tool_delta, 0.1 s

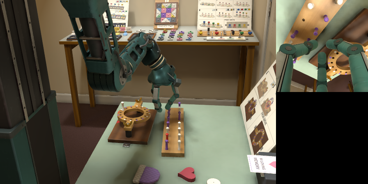R 64 505 1029, -1 100 0, -100 -1 -1, 20, tips 0 -18 153, 16 9 153, -16 9 152. Base. Camera 595, -2 40 92, 100 5 0

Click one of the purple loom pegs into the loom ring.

R506479515501500507499t500500500i500500500m500500500 B500500500
